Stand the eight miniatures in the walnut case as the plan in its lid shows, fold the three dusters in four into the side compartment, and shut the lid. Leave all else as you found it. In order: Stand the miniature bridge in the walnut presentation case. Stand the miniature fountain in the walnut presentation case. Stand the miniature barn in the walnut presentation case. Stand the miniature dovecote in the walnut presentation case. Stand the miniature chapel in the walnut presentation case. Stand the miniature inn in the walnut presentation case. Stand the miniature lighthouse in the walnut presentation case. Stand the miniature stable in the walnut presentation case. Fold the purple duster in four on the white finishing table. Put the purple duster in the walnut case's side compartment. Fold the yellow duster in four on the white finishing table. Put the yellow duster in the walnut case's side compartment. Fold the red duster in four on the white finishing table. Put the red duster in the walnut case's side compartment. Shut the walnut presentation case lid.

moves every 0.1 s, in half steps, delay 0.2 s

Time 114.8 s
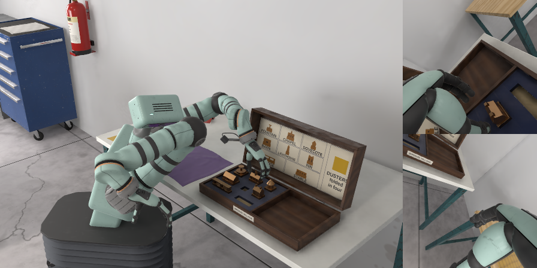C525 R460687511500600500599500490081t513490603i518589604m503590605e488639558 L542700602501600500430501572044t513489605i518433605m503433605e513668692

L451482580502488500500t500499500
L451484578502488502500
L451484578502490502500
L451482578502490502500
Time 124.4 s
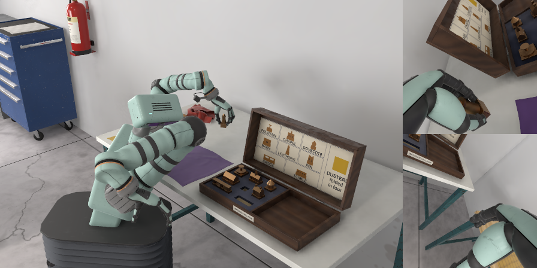C525 R460687511500600500599500490081t513490603i518589604m503590605e488639558 L518689680500600501402500521020t513477605i517445605m503445605e452670740

L498500413500476502500e626482459
L502502414498476500500
L500500414498476500500
L500502414500476500500
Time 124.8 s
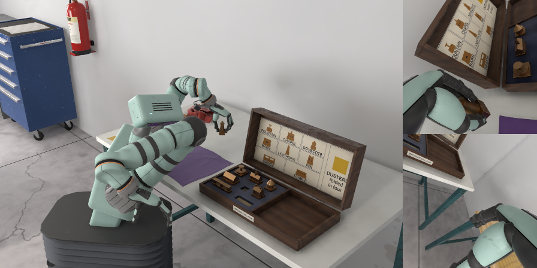C525 R460687511500600500599500490081t513490603i518589604m503590605e488639558 L517690661500600501400500503020t513477605i517445605m503445605e477666732

L506504414500474498500
L513508417498472498500
L519510421498470500500
L525514424498470500500e537454405
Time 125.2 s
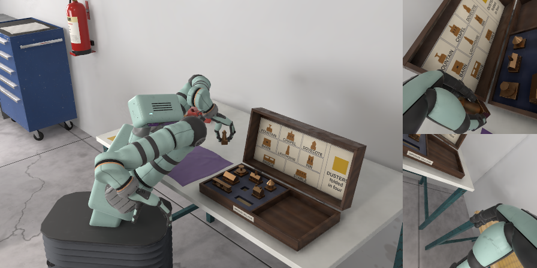C525 R460687511500600500599500490081t513490603i518589604m503590605e488639558 L519692643500600501401500483020t513477605i517445605m503445605e496656713

L531518426498470500500e525456404
L534518429498468500500e523468404
L536520429498468500500e519476401
L536520431498468498500e513480399
